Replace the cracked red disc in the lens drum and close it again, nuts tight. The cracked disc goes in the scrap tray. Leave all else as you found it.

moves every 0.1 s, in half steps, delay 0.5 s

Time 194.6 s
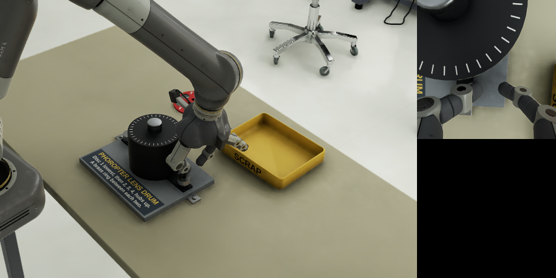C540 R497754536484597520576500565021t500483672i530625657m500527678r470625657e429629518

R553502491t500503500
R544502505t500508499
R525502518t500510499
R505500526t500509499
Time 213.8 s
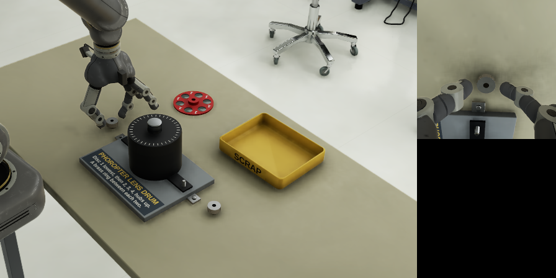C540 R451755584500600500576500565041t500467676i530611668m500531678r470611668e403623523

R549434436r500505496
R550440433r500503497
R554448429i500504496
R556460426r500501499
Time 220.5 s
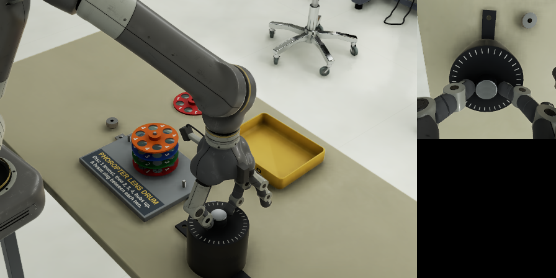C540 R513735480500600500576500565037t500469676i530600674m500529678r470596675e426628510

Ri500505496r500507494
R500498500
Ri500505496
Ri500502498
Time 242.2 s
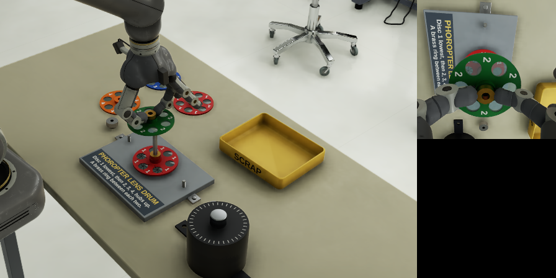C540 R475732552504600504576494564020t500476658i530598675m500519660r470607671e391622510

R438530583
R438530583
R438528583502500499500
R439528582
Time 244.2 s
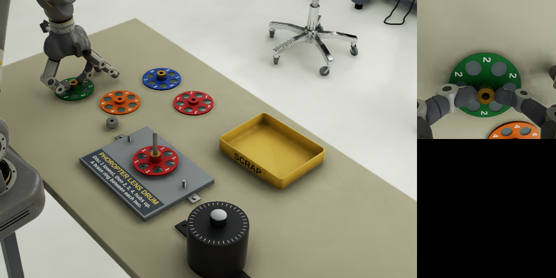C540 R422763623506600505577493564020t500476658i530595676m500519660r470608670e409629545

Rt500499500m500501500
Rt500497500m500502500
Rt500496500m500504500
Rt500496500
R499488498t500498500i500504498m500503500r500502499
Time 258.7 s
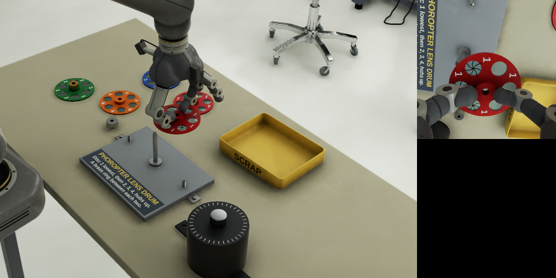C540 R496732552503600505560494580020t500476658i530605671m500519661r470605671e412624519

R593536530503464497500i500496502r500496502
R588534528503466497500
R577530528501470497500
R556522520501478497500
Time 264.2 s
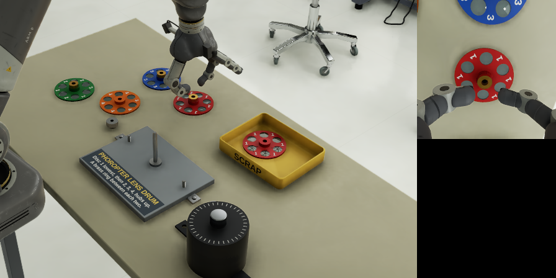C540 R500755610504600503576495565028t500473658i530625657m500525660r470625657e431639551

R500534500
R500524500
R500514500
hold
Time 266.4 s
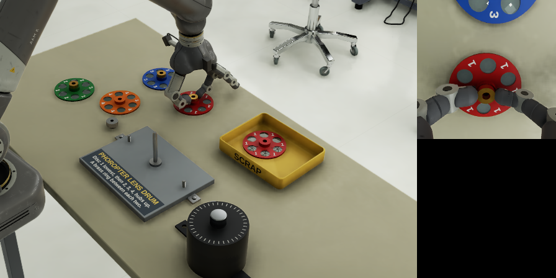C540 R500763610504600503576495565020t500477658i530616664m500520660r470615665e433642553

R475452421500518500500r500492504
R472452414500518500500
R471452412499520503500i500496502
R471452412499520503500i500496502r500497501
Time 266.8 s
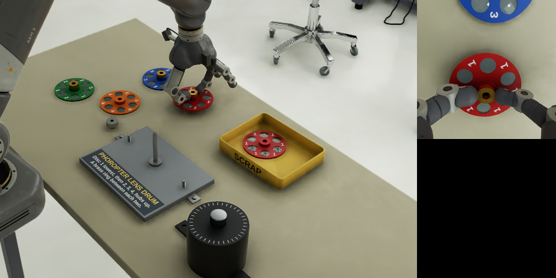C540 R499757607504600503578495562020t500477658i530606671m500520660r470606671e429637548

R471452412498520501500
R471452412498520501500
R471454412498520501500
R472468410498520501500
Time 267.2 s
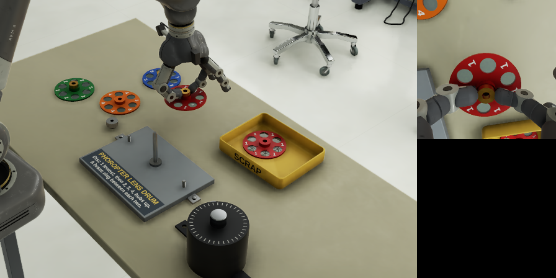C540 R493746590505600504586494551020t500477658i530599674m500520660r470597675e418628535

R472484408497522503500
R474498418499520503500
R478510433498516501500
R486516456498510501500
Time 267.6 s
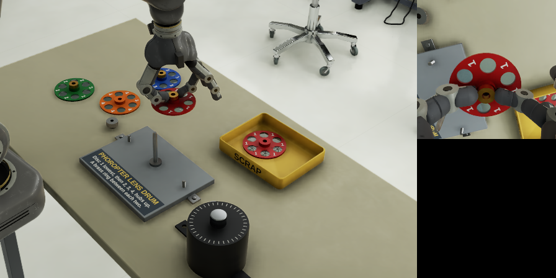C540 R487735570506600503593493537020t500477658i530595676m500520660r470595676e405623520

R493518479498504501500
R499512492
hold
hold
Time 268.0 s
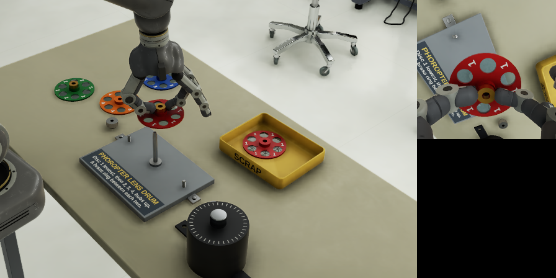C540 R481732551506600502597494522020t500477658i530595676m500520660r470595676e395622510

hold
R498504501
R498510501
R500516500
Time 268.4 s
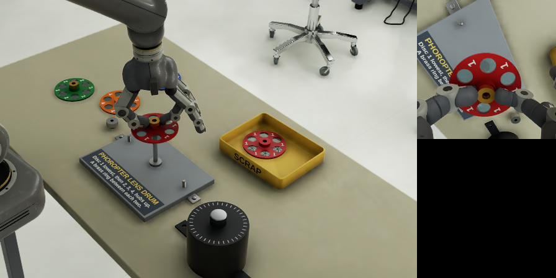C540 R479735547505600501598495519020t500477658i530595676m500520660r470595676e395622510

R500520500
R500522500
R499526498
R499538498
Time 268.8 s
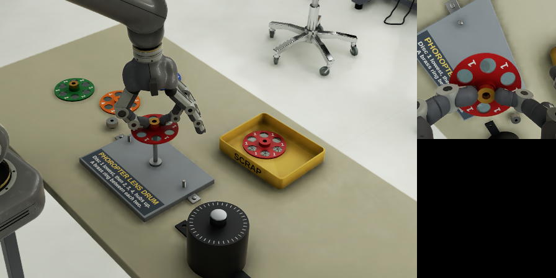C540 R479736547505600501598495520020t500477658i530595676m500520660r470595676e395622510

R500548500
R500554500
R500556500
R500544500
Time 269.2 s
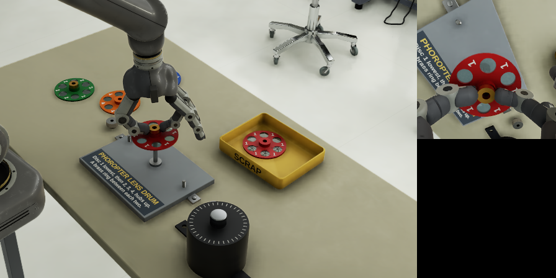C540 R479742547505600501598495520020t500477658i530595676m500520660r470595676e398622512

R498530501
R498514501
hold
hold
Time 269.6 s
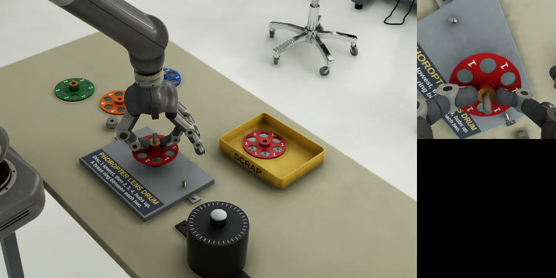C540 R479754547505600501598495519020t500477658i530595676m500520660r470595676e404623517

R500502500t500508496m500487494
R500504500t500503499m500495498
Rt500499500m500501500
Rt500498500m500502500
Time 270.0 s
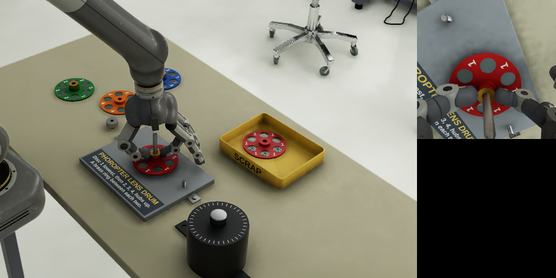C540 R479758547505600501598495519020t500477658i530595676m500520660r470595676e406623519

Rt500496500m500504500
R500498500t500496500
R500488500
R500472500t500499500i500514492r500514493
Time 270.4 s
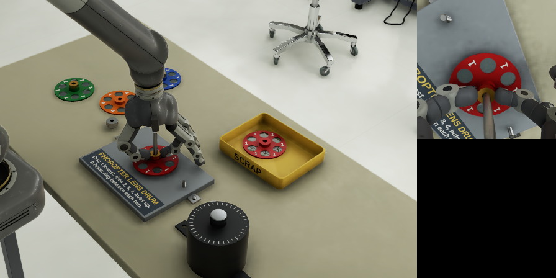C540 R479758547505600501598495519020t500477658i530595676m500520660r470595676e407623519

R500448500i500519489r500520489
R500426500i500524485r500522486
R500418500i500518488r500516489
R498420501i500511491r500512491
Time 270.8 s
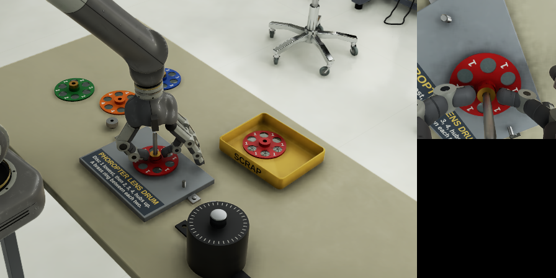C540 R479757547505600501598495520028t500473658i530595676m500524660r470595676e406623519

R491434510i500505495r500508494
R482454525498496501500i500503497
R466480547498490501500
R450500567501486502500i500505496
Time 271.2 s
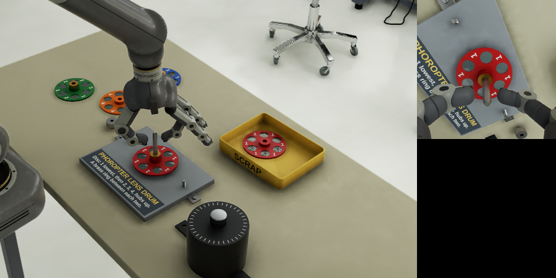C540 R479742547506600501598494520028t500473658i530619662m500524660r470616664e398622512

R442514577501486502500i500505496
R441522582500484500500i500505496
R439526582500484500500i500502498
R438526583501484502500
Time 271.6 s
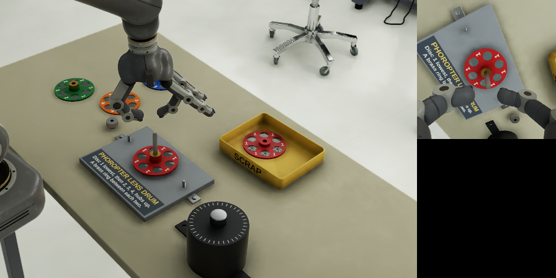C540 R475732552506600501597494523028t500473658i530620661m500524660r470624657e392622508

R438526583503484501500
R438526583503484501500
R439526582501484502500
R439526582500484500500
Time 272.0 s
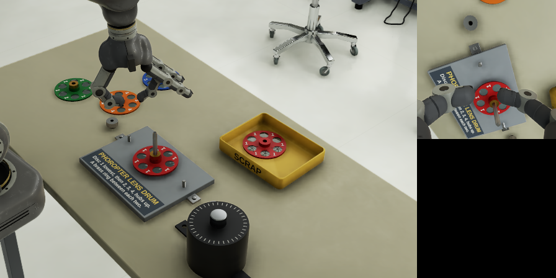C540 R461736570505600501594494534028t500473658i530624657m500524660r470624657e393622510

R439526582502484499500
R438524583503484501500
R439524582503484501500
R441524582503486501500
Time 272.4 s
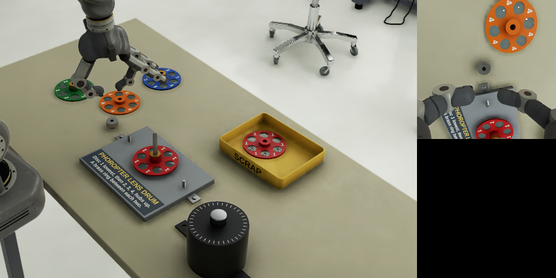C540 R447742589505600502589495546028t500473658i530625657m500524660r470624657e396622518

R445524576503486501500
R451526564503488501500
R468524542503492501500
R483518522502496499500
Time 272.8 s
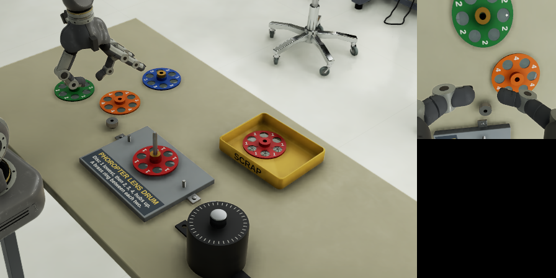C540 R433748608505600502582495557028t500473658i530625657m500524660r470624657e401624529

R495510509502498499500
hold
hold
R502498499
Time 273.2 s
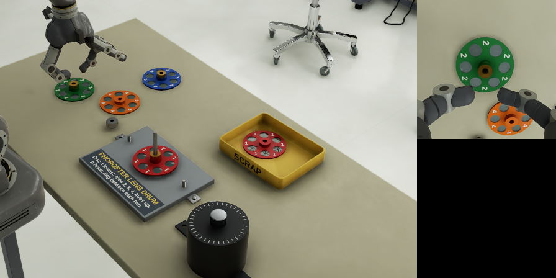C540 R423753621504600503577495564028t500473658i530625657m500524660r470624657e403627540

hold
hold
R500506500
R500516500
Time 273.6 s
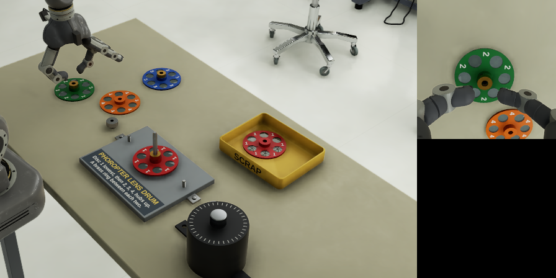C540 R422755623504600503576494564028t500473658i530625657m500524660r470624657e403627542

R500528500
R501536502
R500530500
R500520500
hold
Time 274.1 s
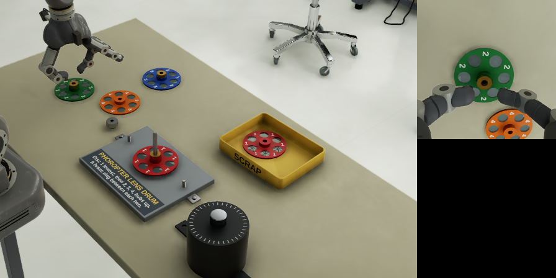C540 R422756623504600504576494564028t500473658i530625657m500524660r470624657e404628543

hold
hold
R499502498t500505500m500495500
R500504500
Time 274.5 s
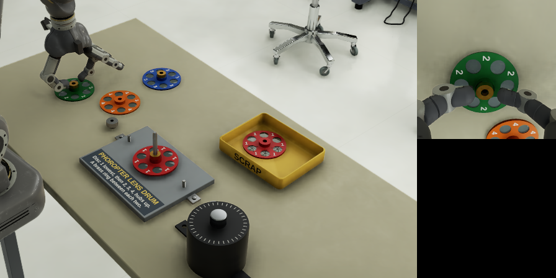C540 R422762623504600503576494564028t500473658i530625657m500524660r470624657e405629547

R500504500t500505500m500495500
Rt500499500m500498500
Rt500502498i500498502m500493497r500499501
Rt500506496i500493506m500487493r500495504
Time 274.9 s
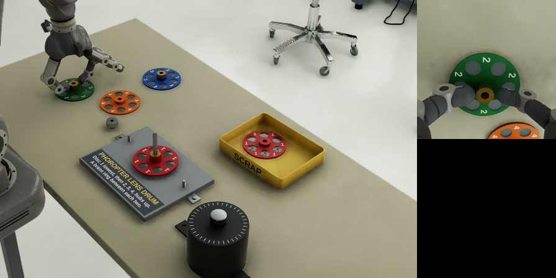C540 R422763623504600504576494564028t500473658i530625657m500524660r470624657e405630547

Rt500510494m500483490r500491507
Rt500510495i500493506m500484491r500492507
R500496500t500511495i500492506m500482491r500492506
R500492500i500492506r500492506
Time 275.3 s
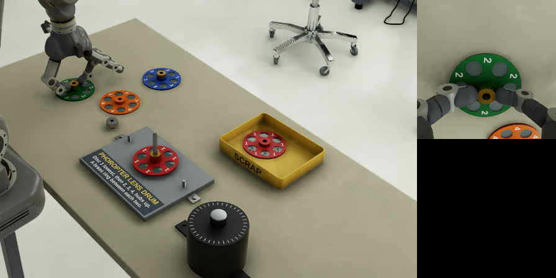C540 R422764623504600504576494564021t500476658i530625657m500520661r470624657e405630547

R500482500i500492506r500492505
R503472497i500492505r500492505
R513454484r500492505
R523442468i500497502r500492505
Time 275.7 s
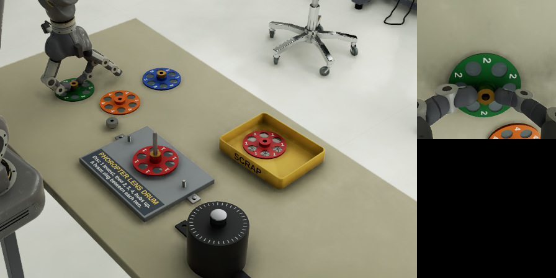C540 R422763623504600503576494564020t500476658i530617664m500519660r470616665e405630547

R540448446i500496502
R554462429i500495503
R559468420498500501500i500497502
R561470418i500497501
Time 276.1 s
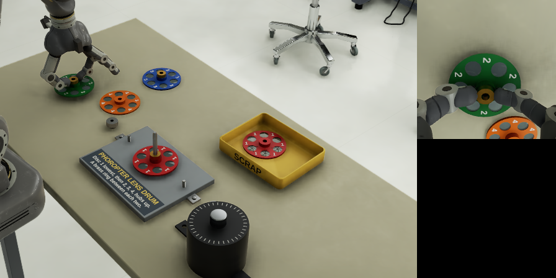C540 R423757621504600504576494564020t500476658i530606671m500519660r470606671e404628542

R561472418
R563472419i500499500
R561472419i500497501
R561470419i500496502
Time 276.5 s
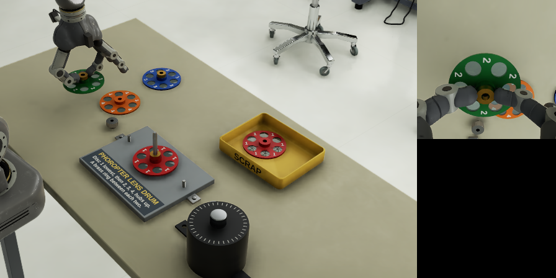C540 R434747607504600504576494564020t500476658i530602673m500519660r470600675e400623528

R561470418
R561472419i500496502
R563472419
R563472419
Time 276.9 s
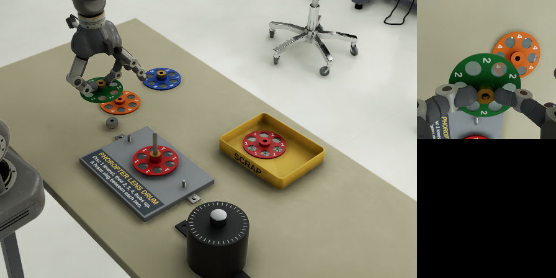C540 R448741588504600504576494564020t500476658i530600674m500519660r470600675e395622516

R562480417
R561490419
R554500429
R545510442
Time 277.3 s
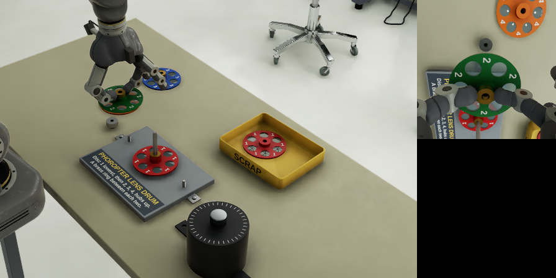C540 R462734570504600504576494564020t500476658i530596676m500519660r470600675e392622509

R529518461
R516518480
R506510493
R501504497
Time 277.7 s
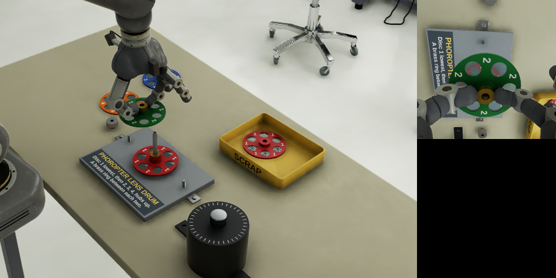C540 R475732552504600504576494564020t500476658i530595676m500519660r470600675e392622508

hold
hold
R500504500
R501510502
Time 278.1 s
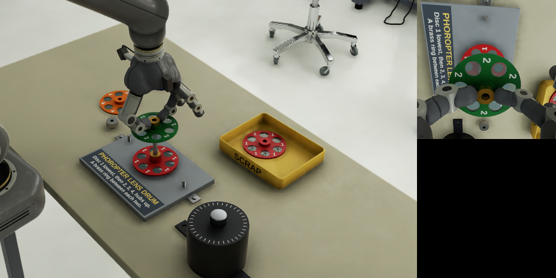C540 R479735547504600504576495564020t500476658i530595676m500519660r470600675e395622510

R501516502
R498520501
R500524500
R500530500
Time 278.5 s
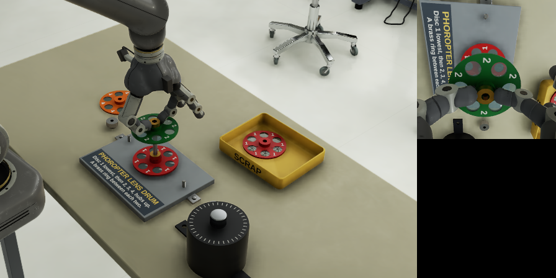C540 R479736547504600503576495564020t500476658i530595676m500519660r470600675e395622510

R500542500
R500548500
R500542500
R499532498
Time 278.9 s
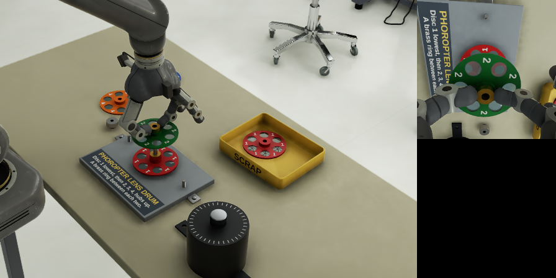C540 R479740547504600503576495564020t500476658i530595676m500519660r470600675e397622511

R499516498
R500504500
hold
hold
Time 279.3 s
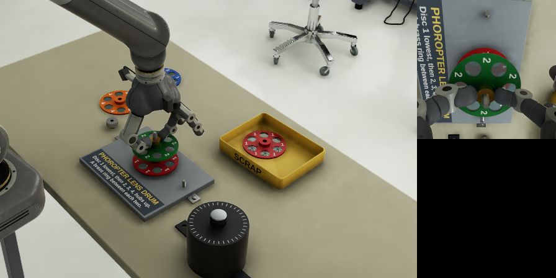C540 R479750547504600503576495564020t500476658i530595676m500519660r470600675e402622515

R500502500t500506497m500491496
R500504500t500500499m500499500
Rt500498500m500501500
Rt500497500m500503500
Rt500496500m500504499
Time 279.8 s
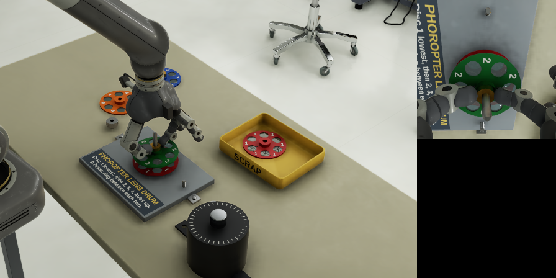C540 R479752547504600503576495564020t500476658i530595676m500519660r470600675e404622516

R500498500t500496500m500504500
R500486500t500499500i500508496r500507496
R500472500i500517491m500502500r500514491
R500448500i500517490r500514491
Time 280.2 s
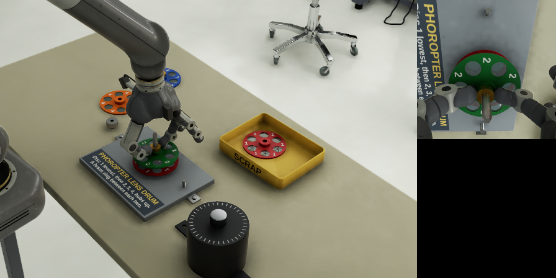C540 R479753547504600503576495564023t500475658i530595676m500521661r470600675e404623516

R500428500t500501500i500516489r500513491
R500424504i500512491r500512490
R499434513i500512490r500510492
R500458537i500509493r500507494
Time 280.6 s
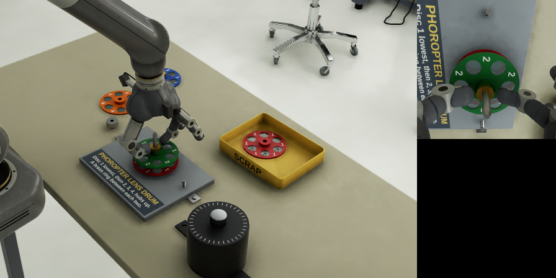C540 R479750547504600503576495564029t500472658i530602673m500524661r470605672e402622515

R501482563
R500502587r500501499
R499514600r500502498
R499522605
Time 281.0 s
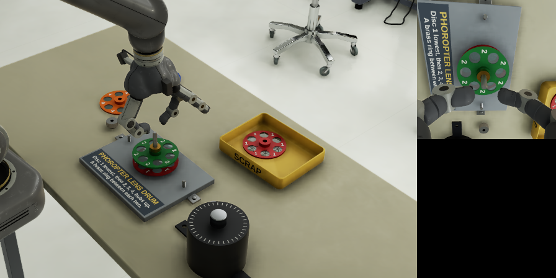C540 R479734548505600504576494564029t500473658i530619662m500525660r470620661e395622509

R498526603
R498528603
R499528605
R500528602
